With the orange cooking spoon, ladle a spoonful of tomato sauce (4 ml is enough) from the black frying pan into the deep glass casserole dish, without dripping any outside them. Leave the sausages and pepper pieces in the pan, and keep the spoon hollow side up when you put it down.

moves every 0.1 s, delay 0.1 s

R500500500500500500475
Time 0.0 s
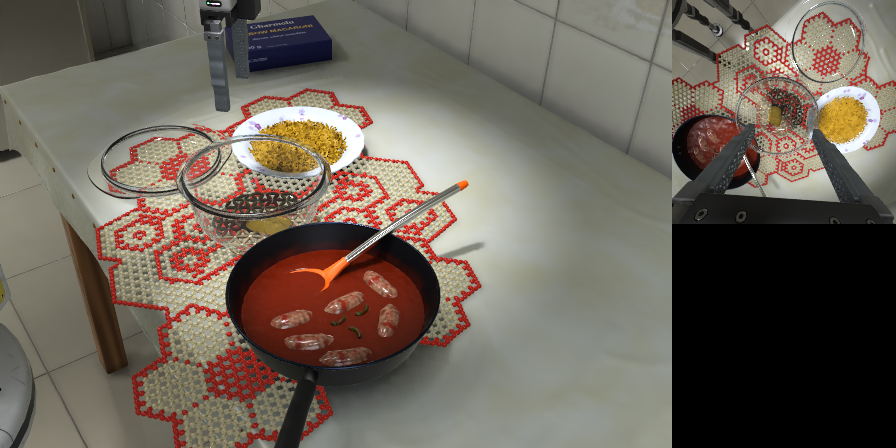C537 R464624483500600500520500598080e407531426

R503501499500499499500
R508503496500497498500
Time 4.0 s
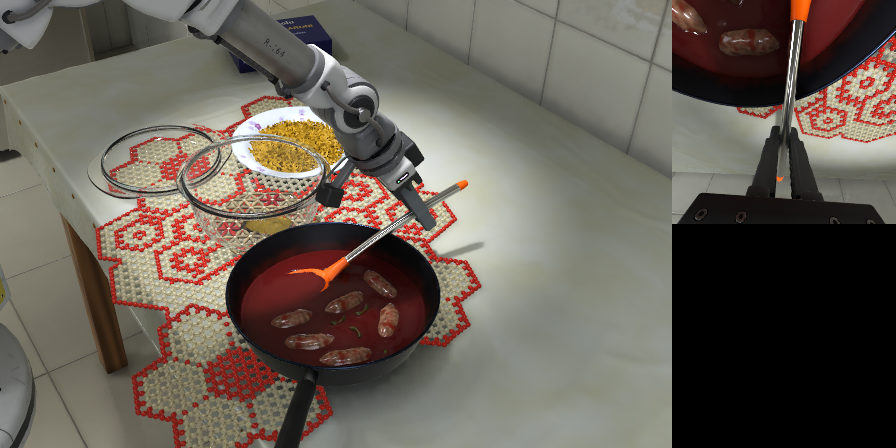C537 R528662461545586523454500589011e441552415

hold
hold
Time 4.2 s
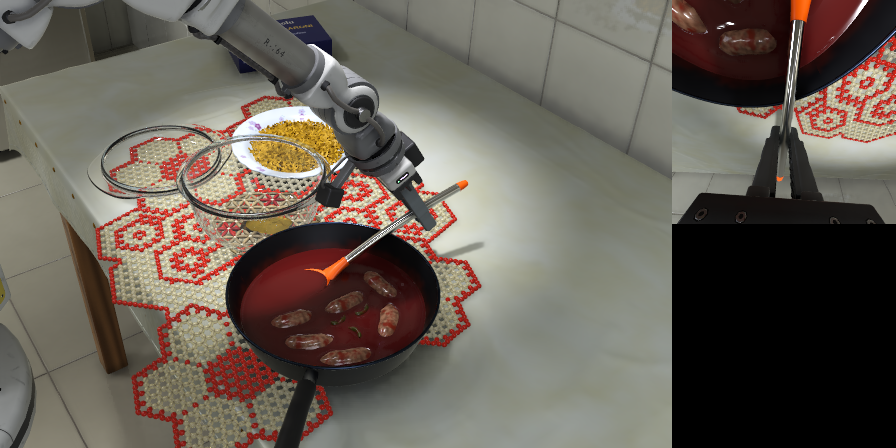C537 R528662461545586523454500589011e441552415

hold
R499500500499500501500
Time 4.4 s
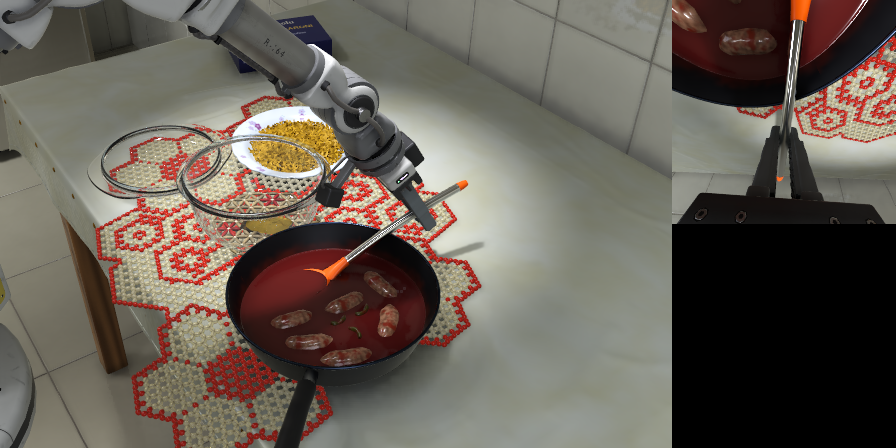C537 R528662461545586523454500589011e441552415

R499499499498500503500
R499498499498500504500
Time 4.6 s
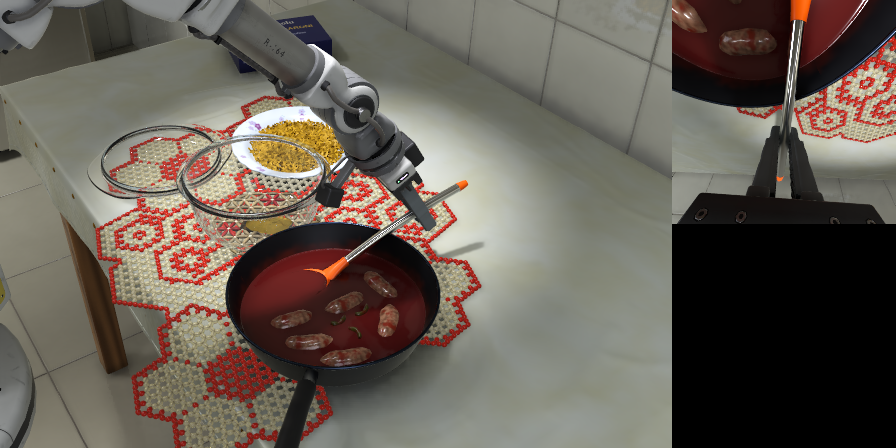C537 R528662461545586523454500589011e441552415

R500496500498500504500
R500495500498500503500
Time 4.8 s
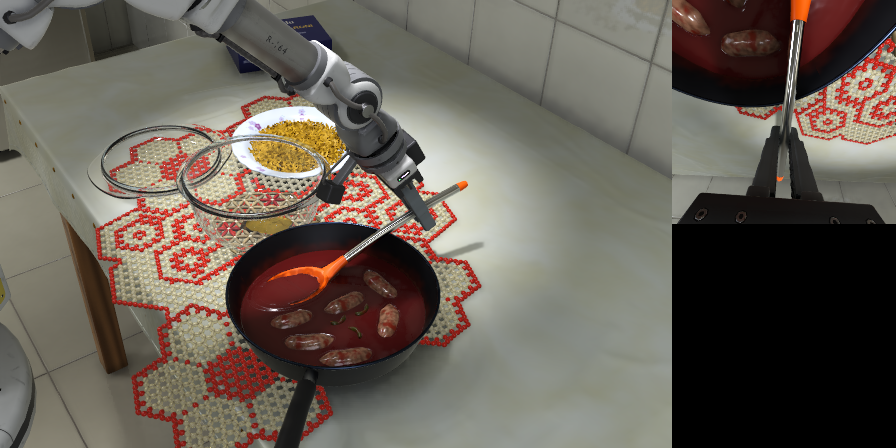C537 R527661461543588522454500589011e441552415

R501490501498500503500
R502486500
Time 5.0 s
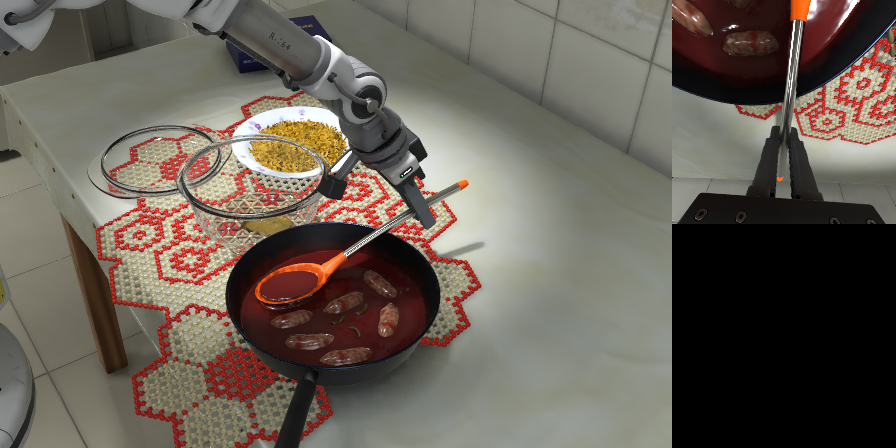C537 R527661461541589521454500589011e441553415

R502480501
R502476500500500501500
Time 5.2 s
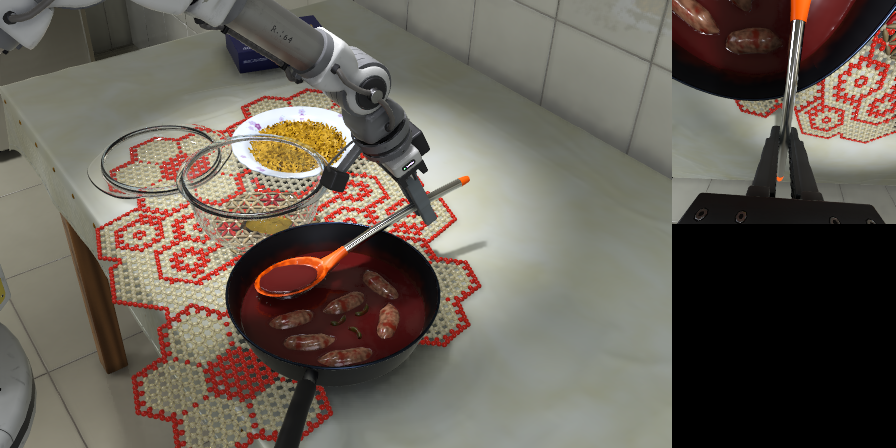C537 R528658461539590520454500589011e441552415

R501471500
R500468500499500502500
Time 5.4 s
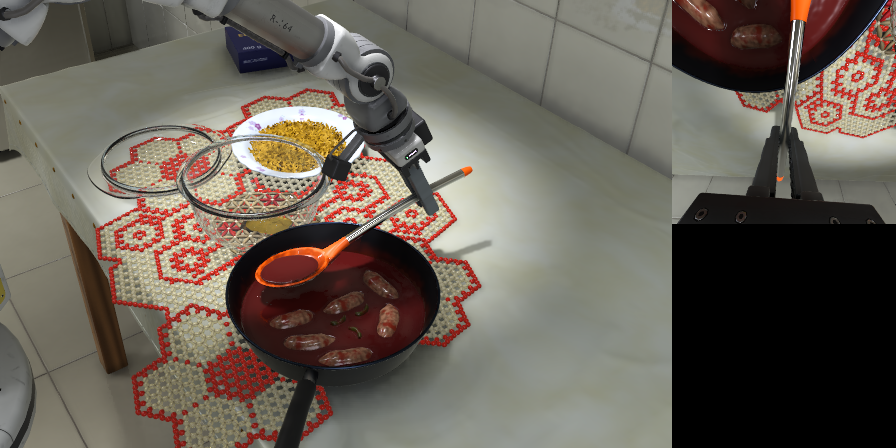C537 R528654462539590520454500589011e440550415

R500468501
R500470501
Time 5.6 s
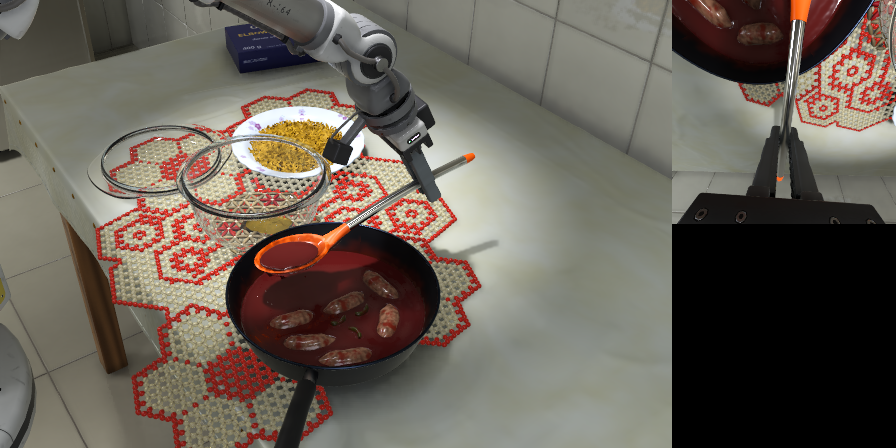C537 R528648461538590520454500589011e438548413

R500478500
R500485500
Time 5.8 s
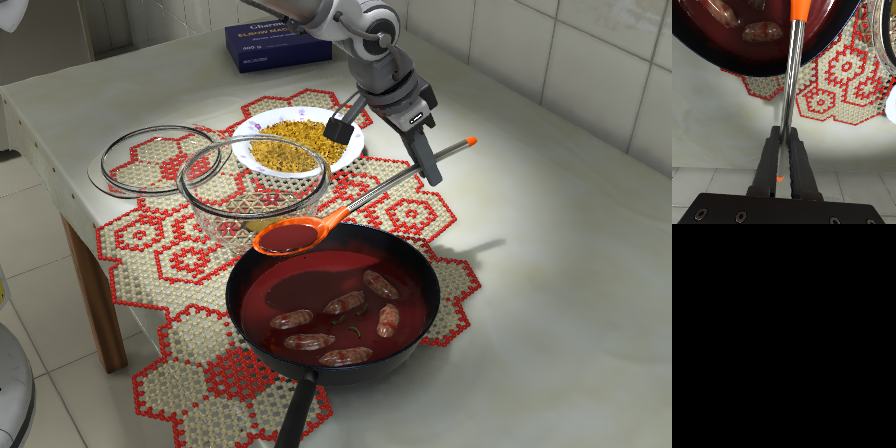C537 R528642462538591520454500589011e437546413

R500493500
hold
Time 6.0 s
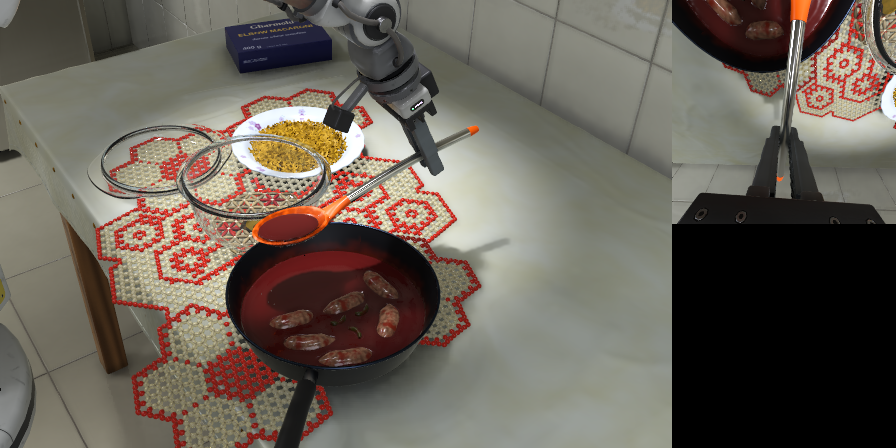C537 R528639462538590520454500589011e436545412

hold
hold
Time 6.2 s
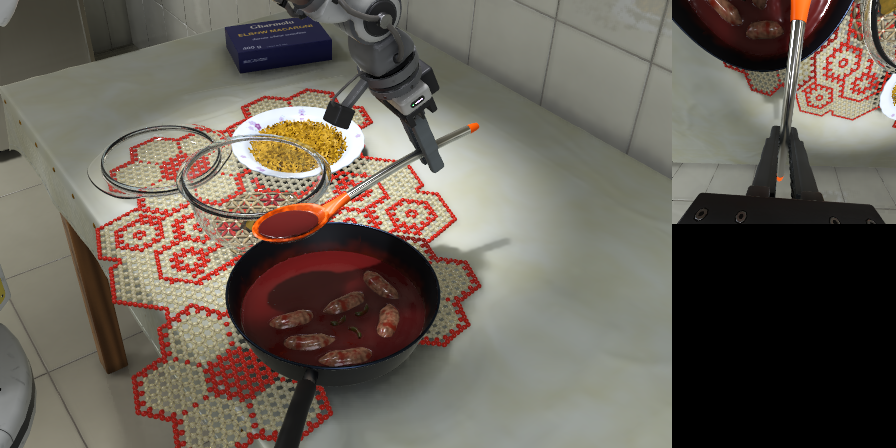C537 R528638462538591520454500589011e436545412

hold
hold
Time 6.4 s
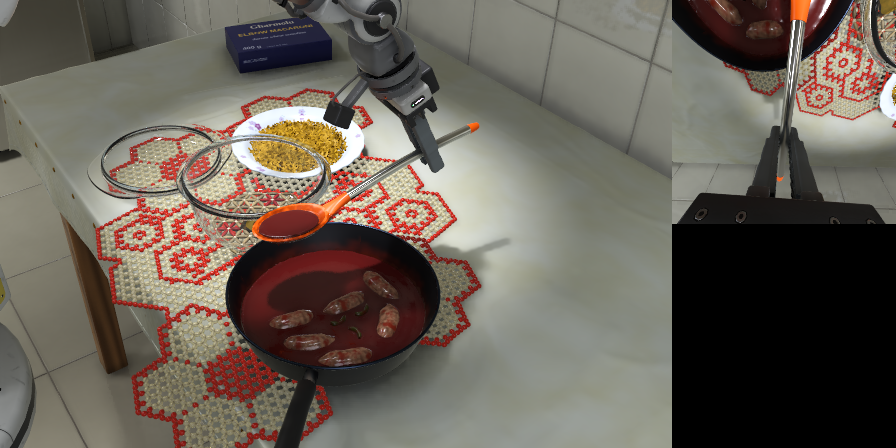C537 R528638462538590520454500589011e436545412

hold
hold
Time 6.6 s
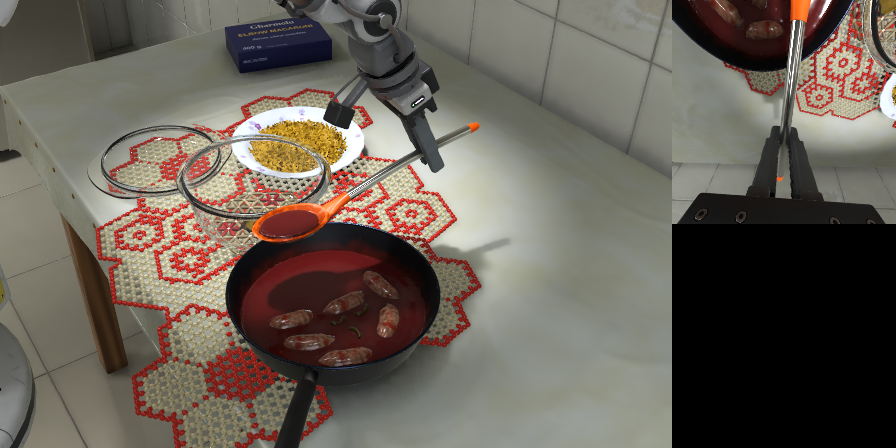C537 R528638462538590520454500589011e436545412

hold
hold
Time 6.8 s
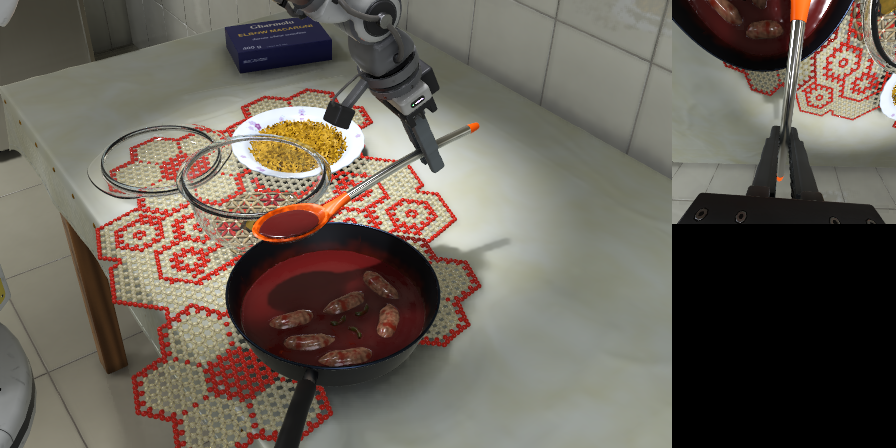C537 R528638462538590520454500589011e436545412

hold
hold
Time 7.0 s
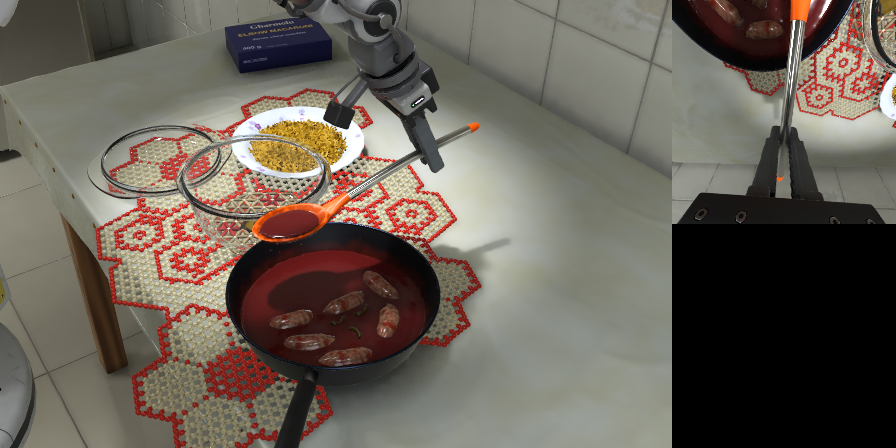C537 R528638462538590520454500589011e436545412

hold
hold
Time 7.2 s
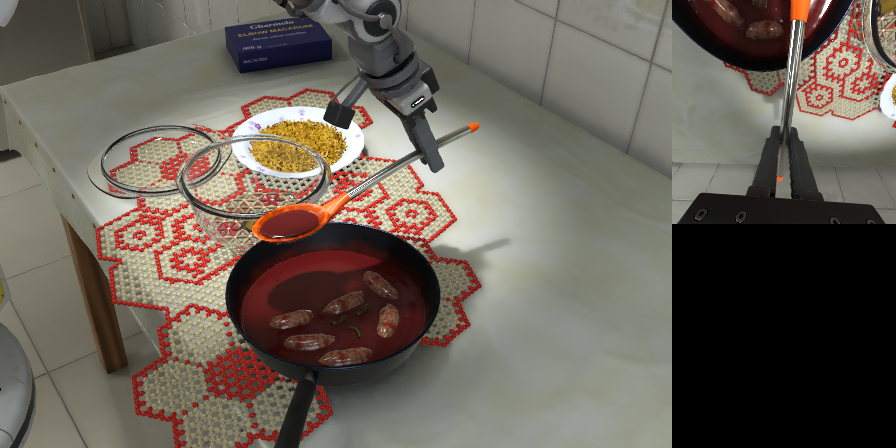C537 R528638462538590520454500589011e436545412

hold
hold
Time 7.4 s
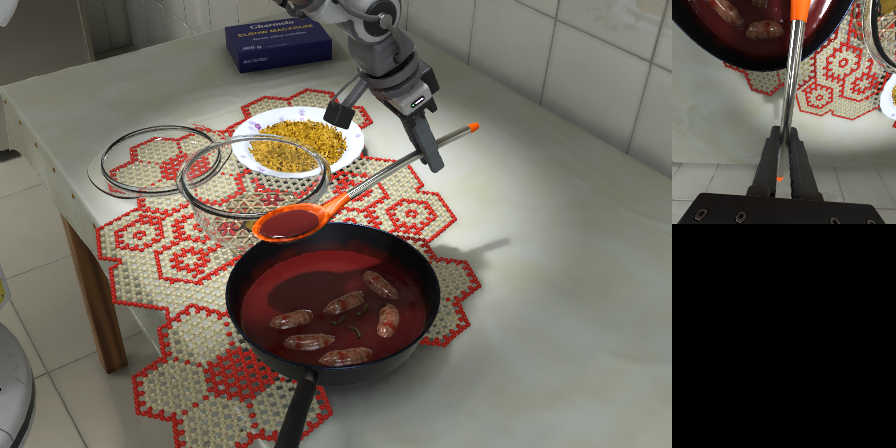C537 R528638462538590520454500589011e436545412

hold
hold
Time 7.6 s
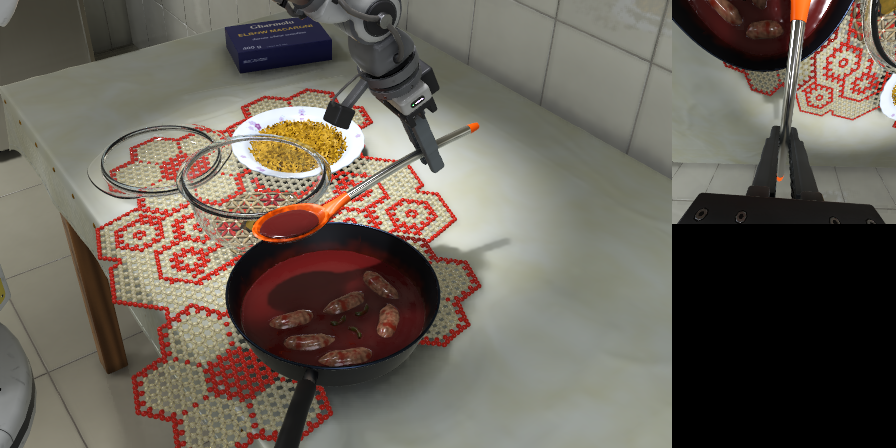C537 R528638462538590520454500589011e436545412

hold
hold
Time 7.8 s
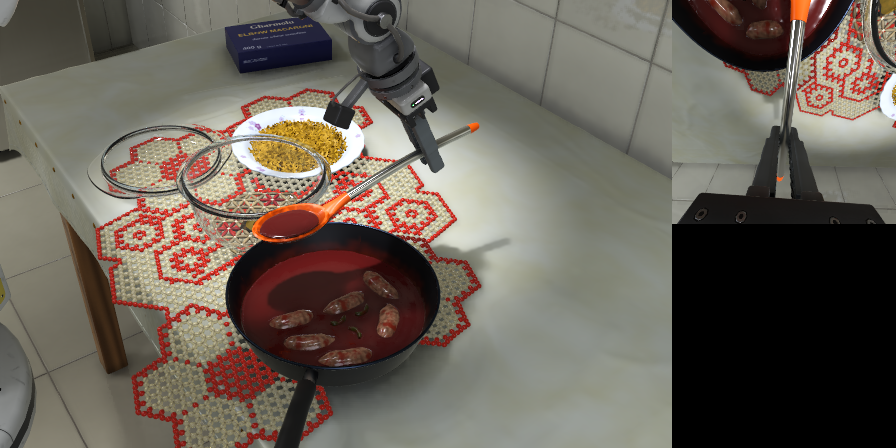C537 R528638462538590520454500589011e436545412

hold
hold
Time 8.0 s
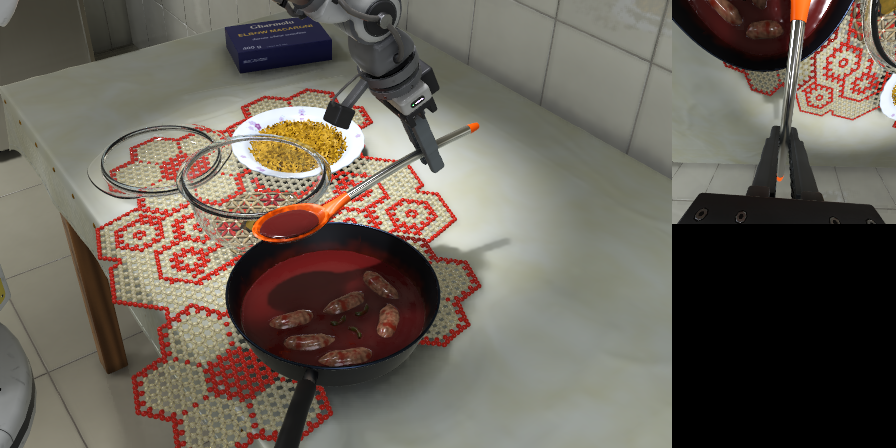C537 R528638462538590520454500589011e436545412

Re497500508
hold
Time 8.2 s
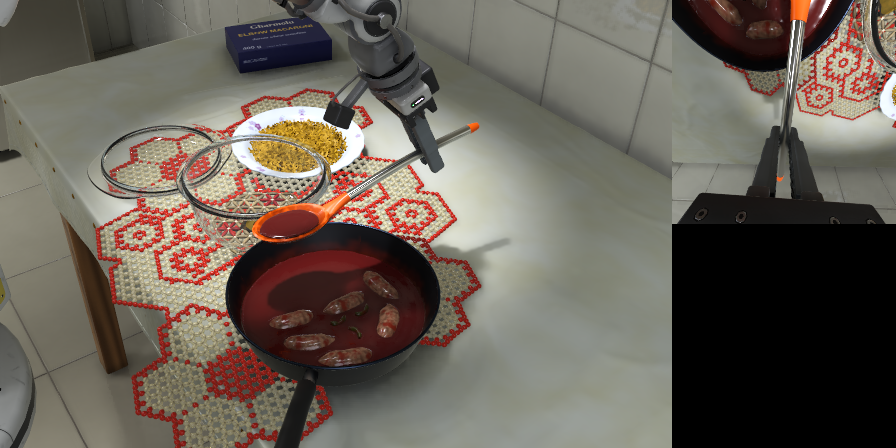C537 R528638462538590520454500589011e436545412

R499499503e495500512
R499499505
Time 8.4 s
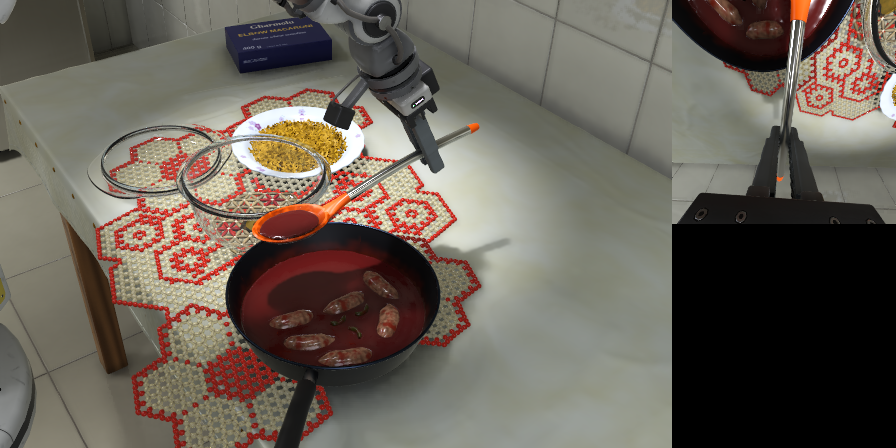C537 R528638462538591520454500589011e435545414

R497499513
R496500520
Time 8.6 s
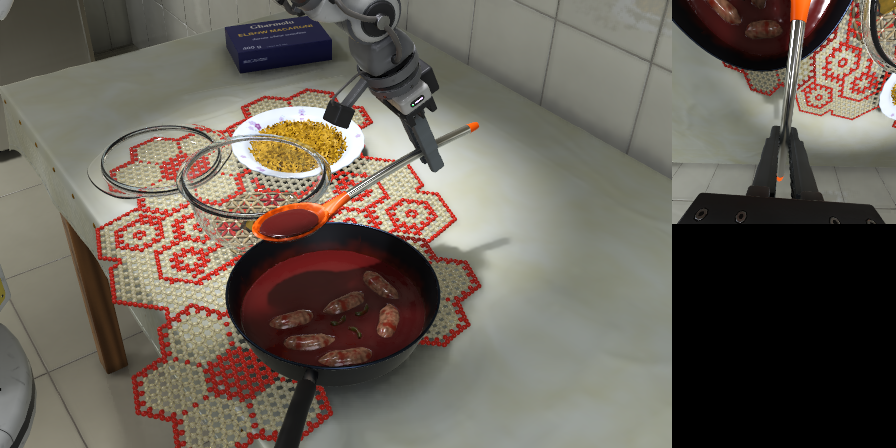C537 R528638462538590520454500589011e434545416

R494500529
R492500536499501501500
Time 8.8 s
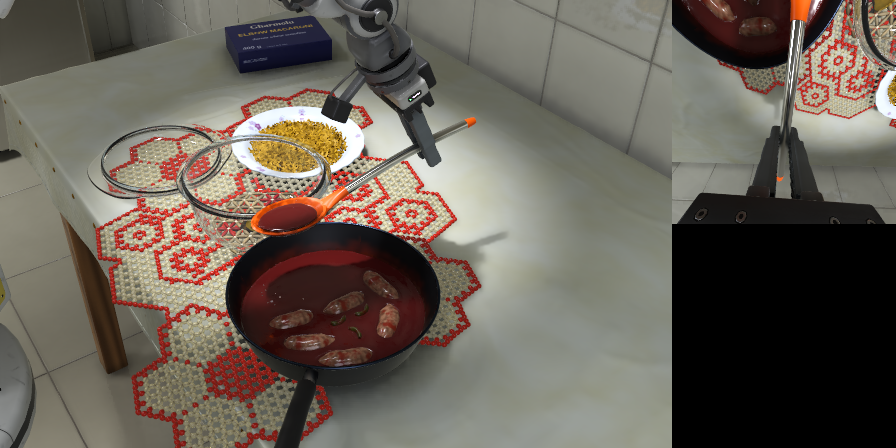C537 R527638466538590520454500589011e434546418

R491500540
R491500543
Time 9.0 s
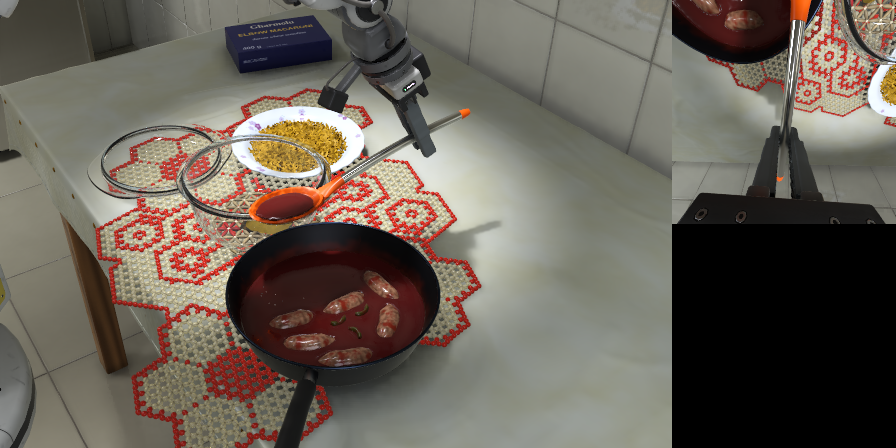C537 R526638472538591519454500589011e433547422

R491500542500500500500
R491499541501500499500
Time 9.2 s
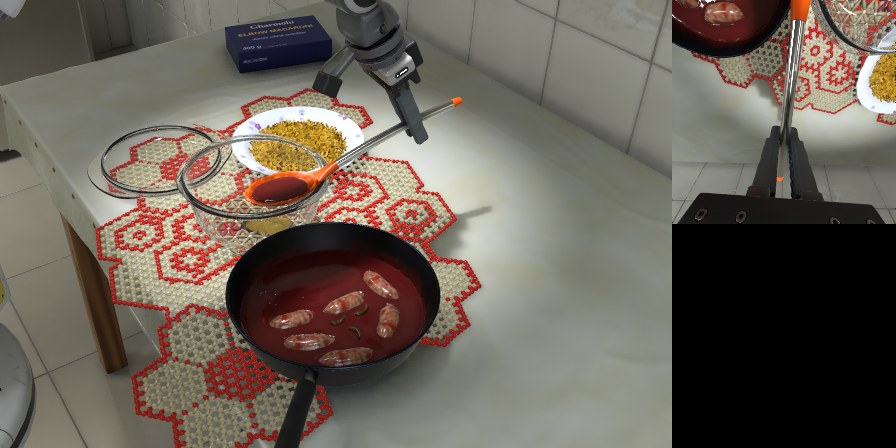C537 R525638480537591519455500589011e433549427

R491495537502500497500
R492490531503500495500
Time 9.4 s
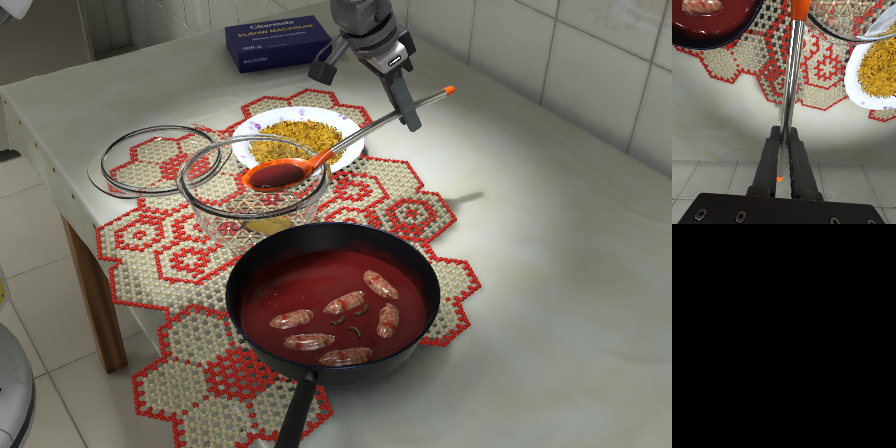C537 R523638488537591519455500589011e432552431

R493484521504500491500
R493479511506500488500
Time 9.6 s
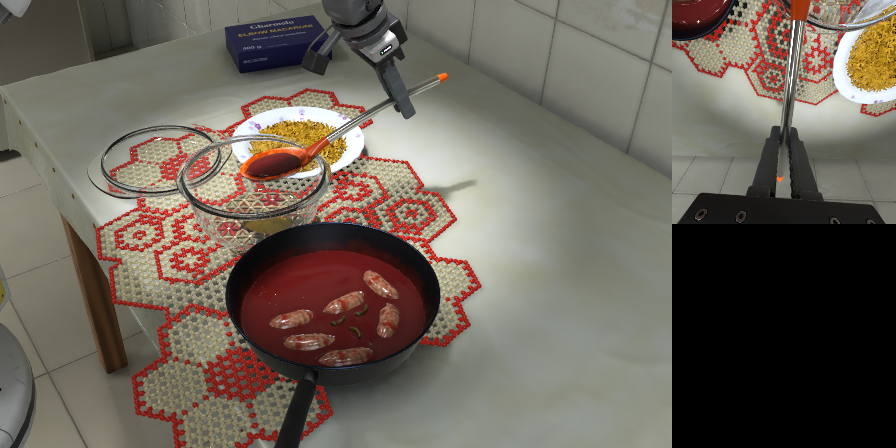C537 R522637494540589521455500589011e430552434

R491473503508500485500
R489470498509500483500
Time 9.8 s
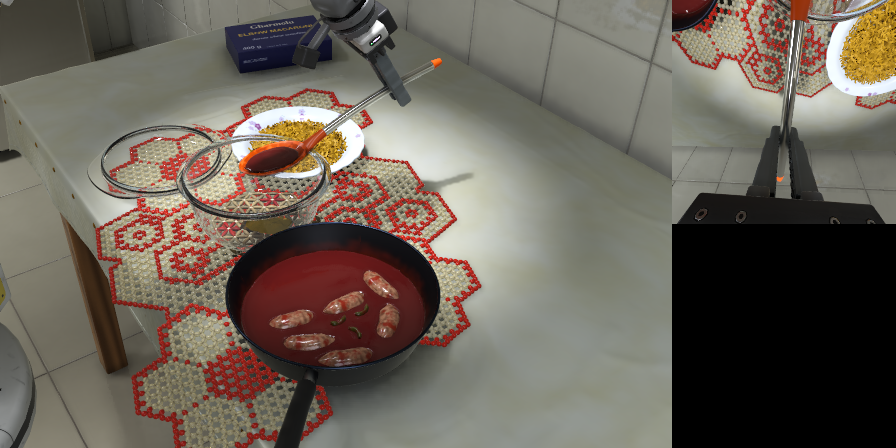C537 R520633497547585523455500589011e426549435

R487469495509500482500
R485470493509500482500
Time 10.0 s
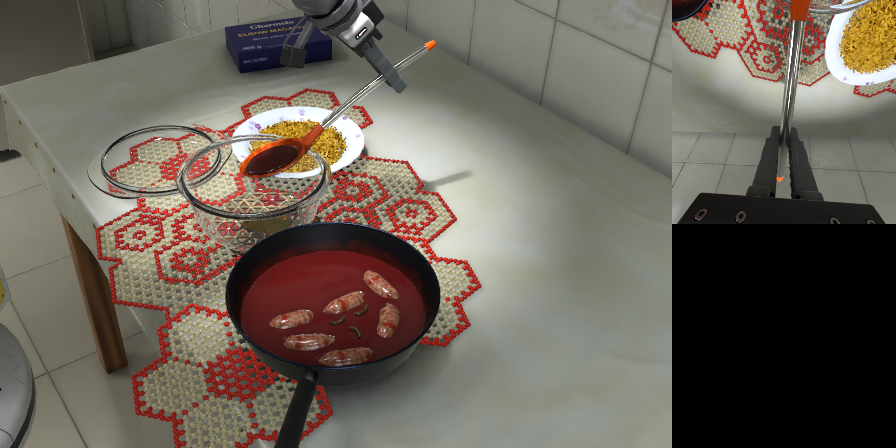C537 R519628497556578528455500589011e420543433

R483473491510500482500
R480474490510500481500
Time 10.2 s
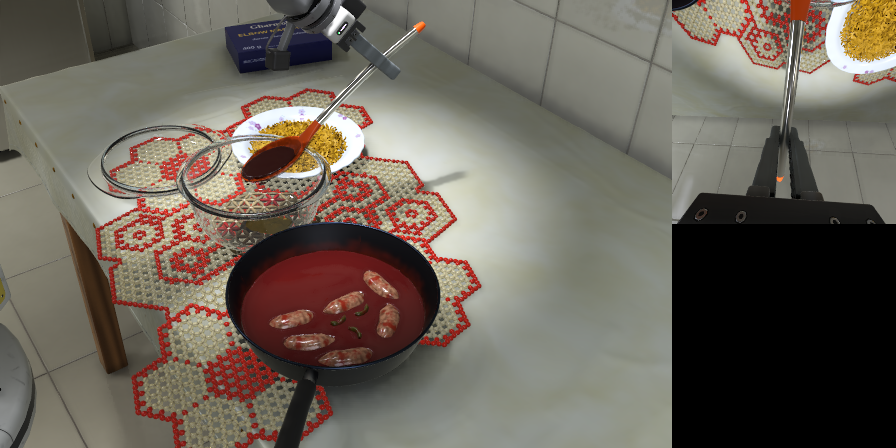C537 R516622496565568533455500589011e412538434

R477476489510500481500
R475476488510500481500
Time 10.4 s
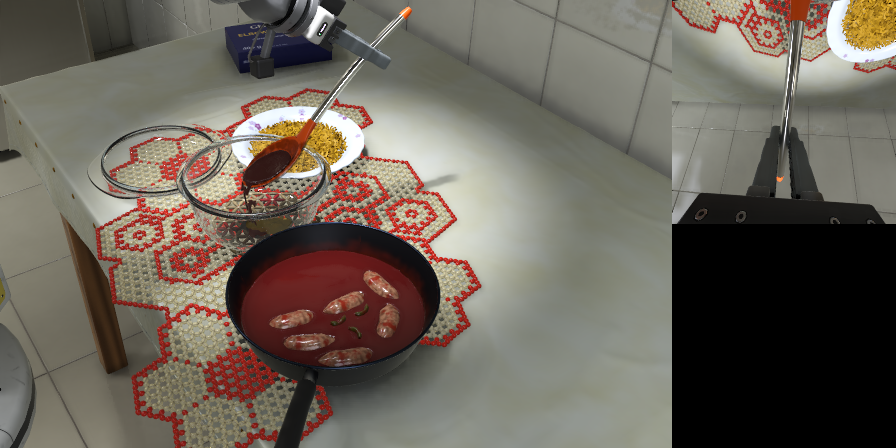C537 R512617494573558537454500589011e402535436

R474478486510500481500
R473481485510501481500
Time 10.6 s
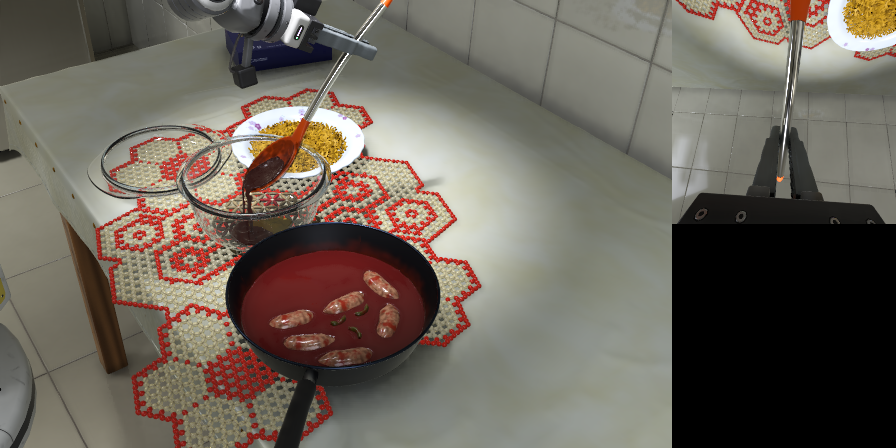C537 R507613492579546541454499589011e392534440

R474485485509501482500
R476488487508501484500
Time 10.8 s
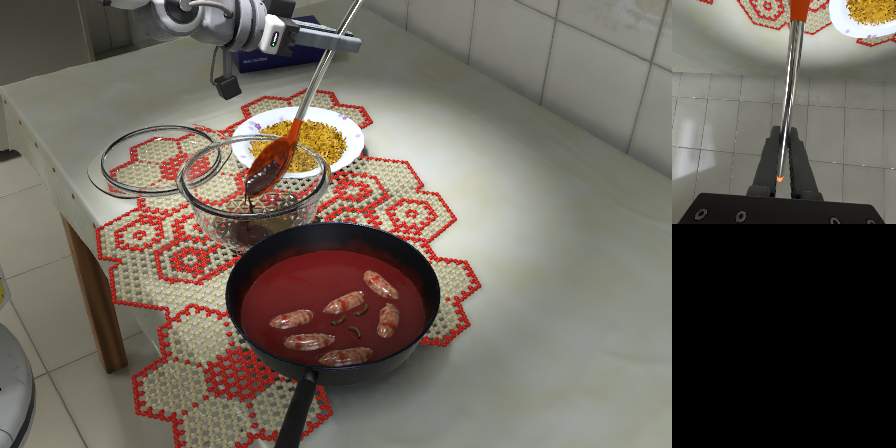C537 R502609489584533544454499589011e384535443

R481491489506500488500
R486494493504500492500
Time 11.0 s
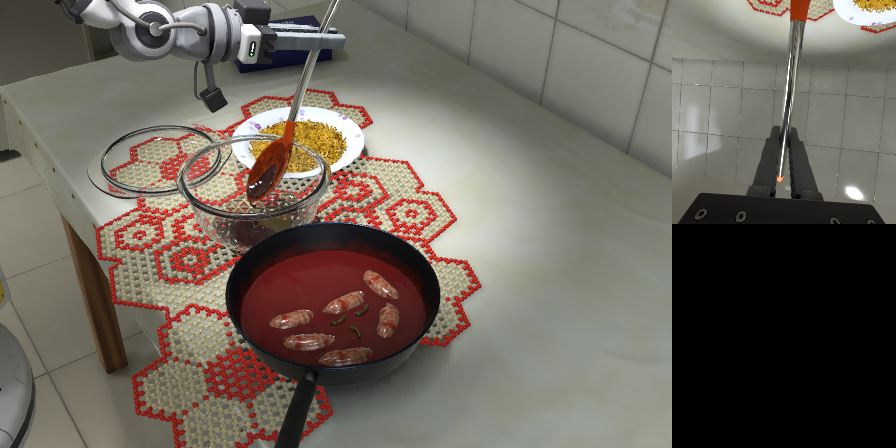C537 R497606486587521545455499589011e379536446

R493497496502500496500
hold
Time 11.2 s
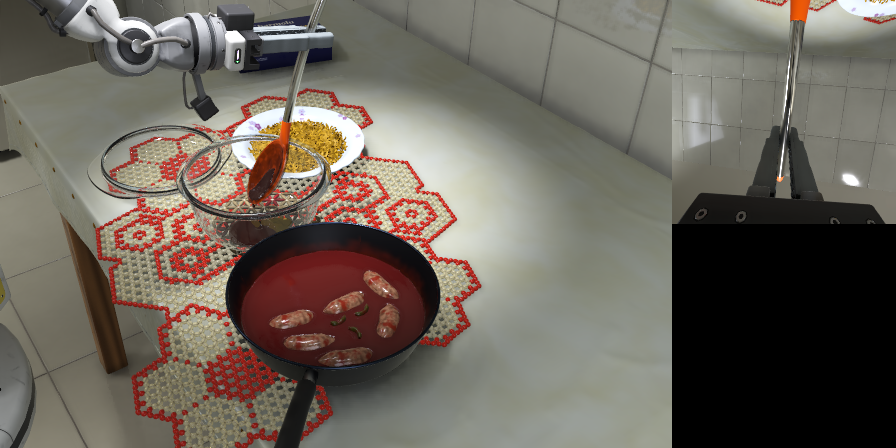C537 R494605485588515545454499589011e377537447

R499500500500500499500
hold
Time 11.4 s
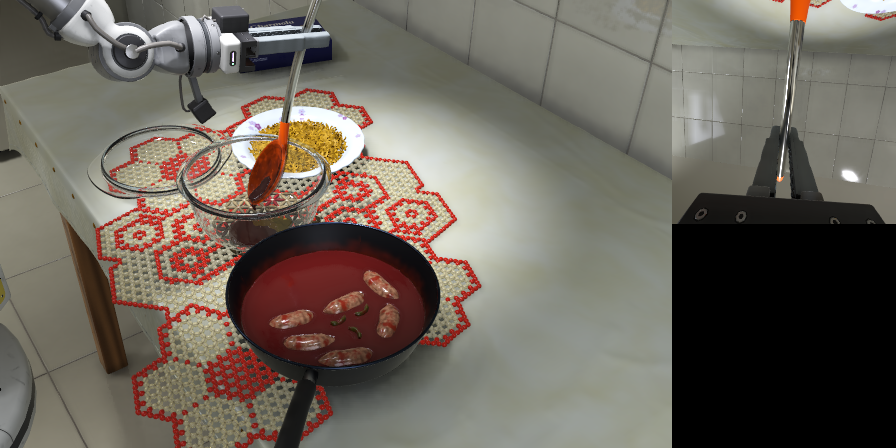C537 R494605485588513545454500589011e376537447

hold
hold
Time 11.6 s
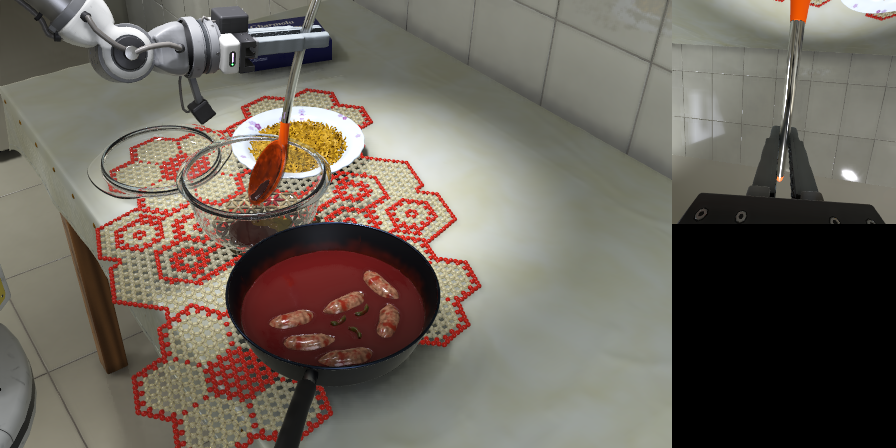C537 R493605484588513545454500589011e376538448

hold
hold
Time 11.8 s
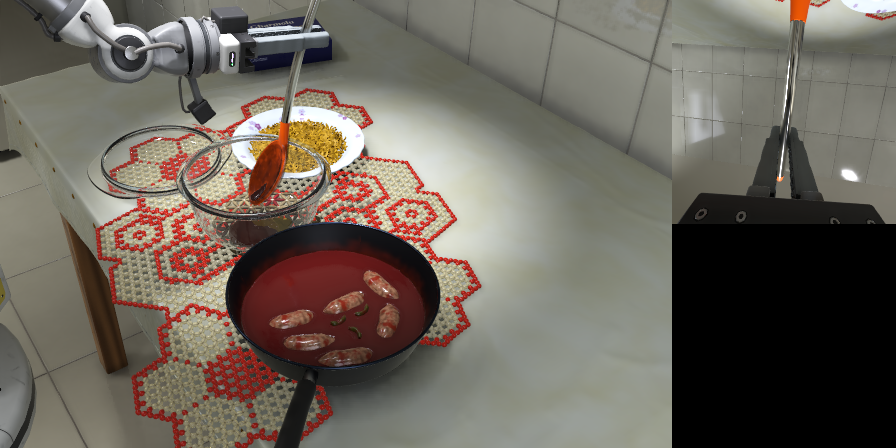C537 R493605484588512545455500589011e376538448

hold
hold
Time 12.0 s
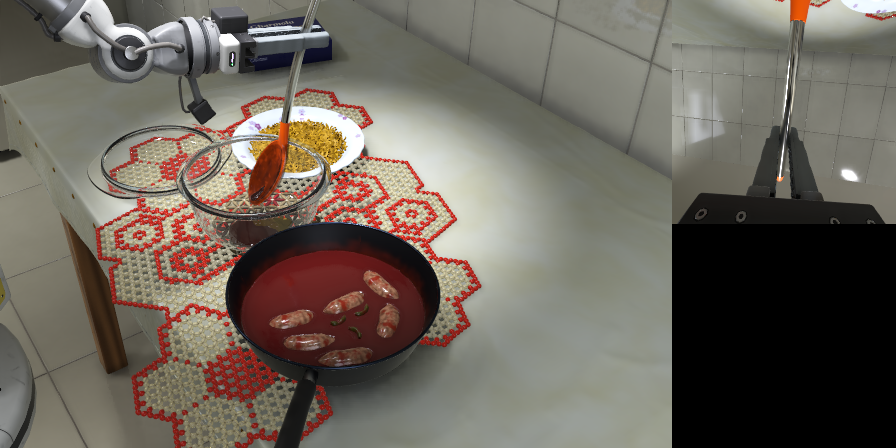C537 R493605484588513545454500589011e376538448

hold
hold
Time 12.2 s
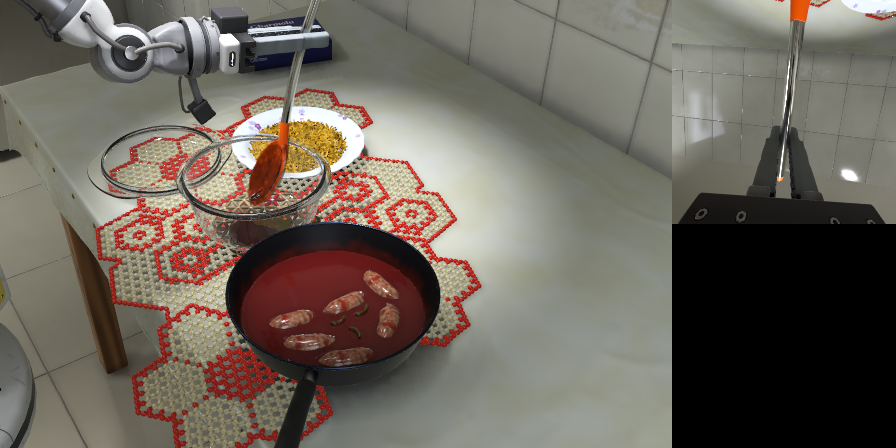C537 R493605485588513545454500589011e376538448

hold
hold
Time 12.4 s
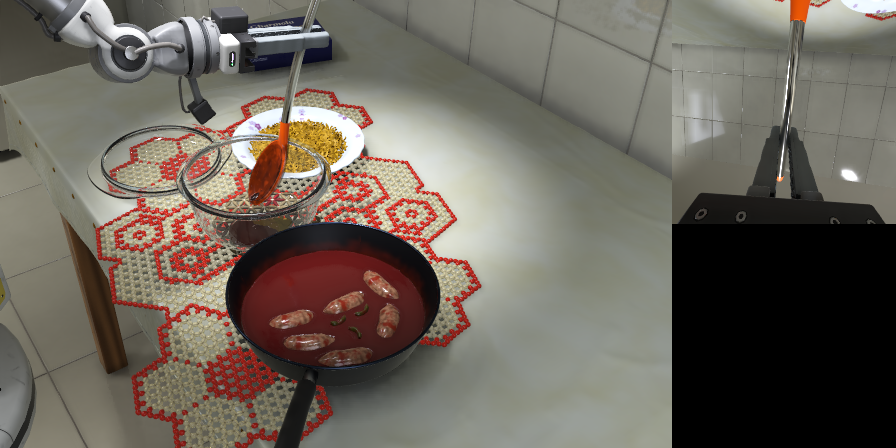C537 R493605485588513545454500589011e376538448

hold
hold
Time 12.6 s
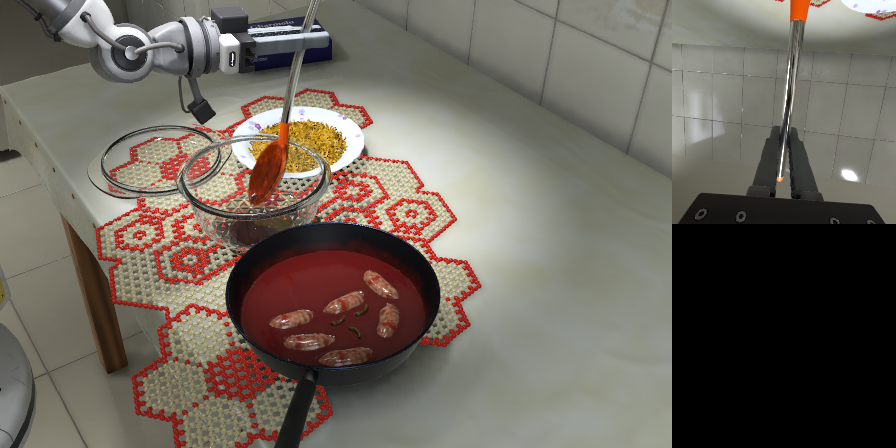C537 R493605485588513545454500589011e376538448

hold
hold
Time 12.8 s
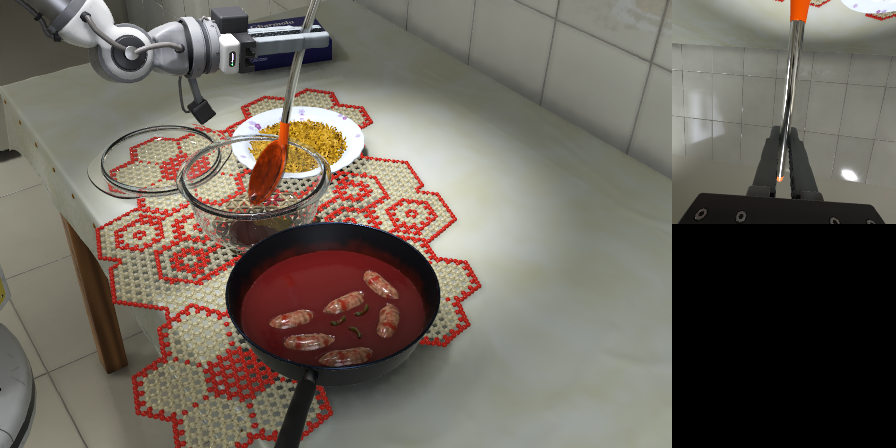C537 R493605485588513545454500589011e376538448

hold
hold
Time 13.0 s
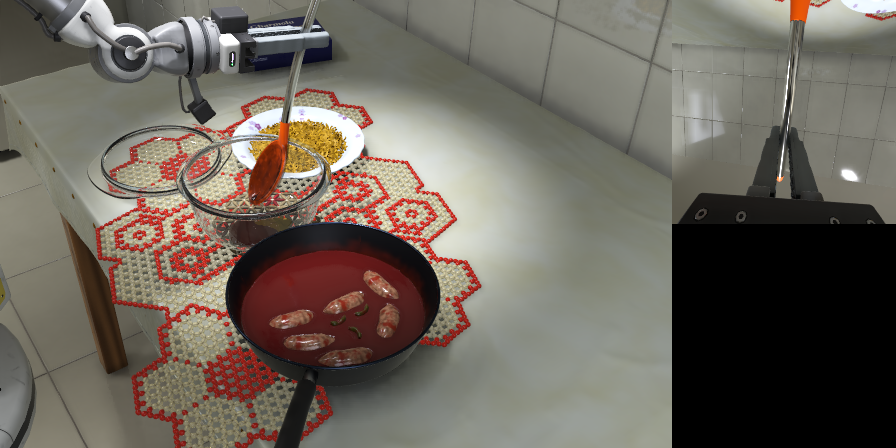C537 R493605485588513545454500589011e376538448

hold
hold
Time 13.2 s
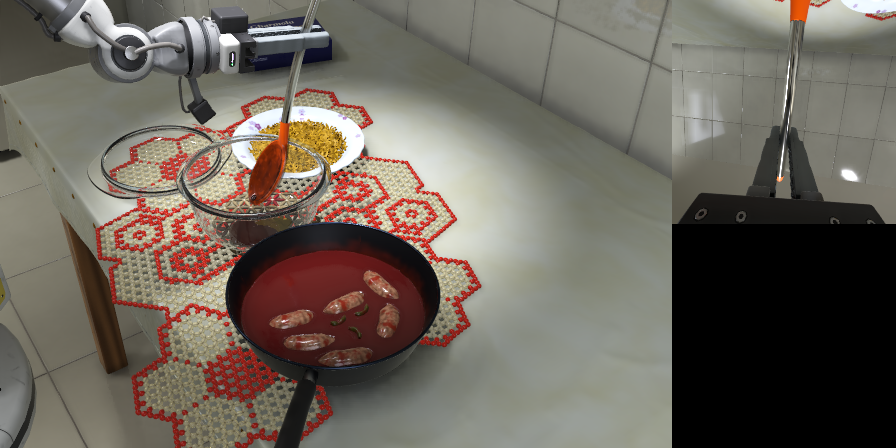C537 R493605485588513545454500589011e376538448

hold
hold
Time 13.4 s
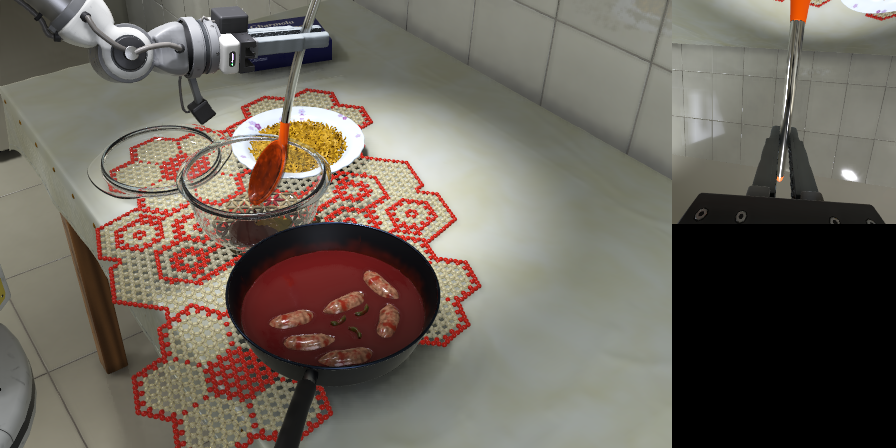C537 R493605485588513545454500589011e376538448

hold
hold
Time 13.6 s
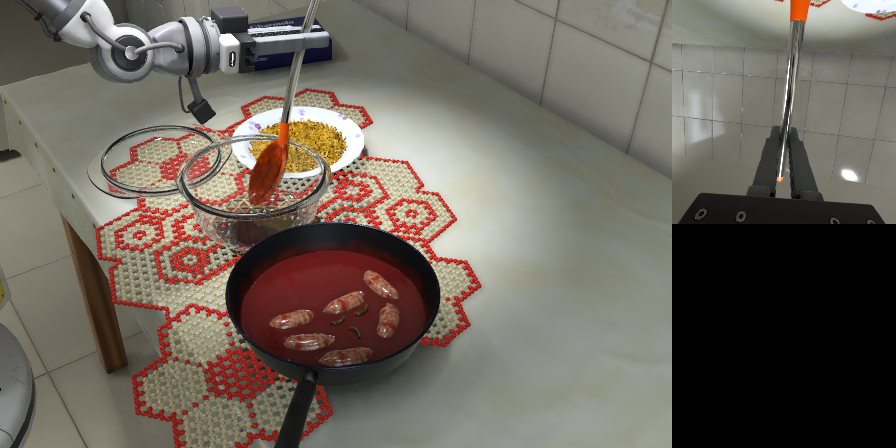C537 R493605485588513545454500589011e376538448

hold
hold
